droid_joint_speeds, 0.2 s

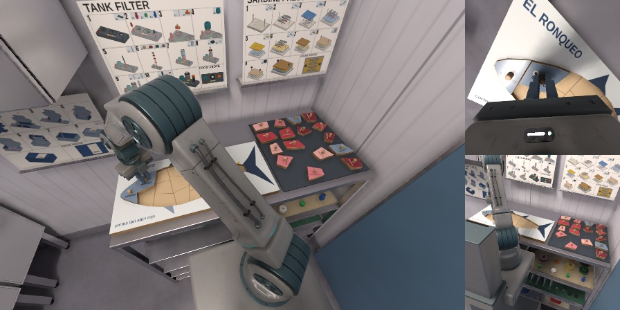R joints -41 36 -2 95 2 49 -6, 480 340 45, -1 0 -100, 68 -73 0, 12. Torso joints 531. Base. Head -17 49. Camera -1 128 640, 63 -19 -75, -29 -96 0

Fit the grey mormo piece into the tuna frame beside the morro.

[0.00, 0.03, 0.00, 0.00, 0.00, -0.02, 0.00, 1.00, 0.000, 0.000, 0.000, 0.00, 0.00, 0.00]
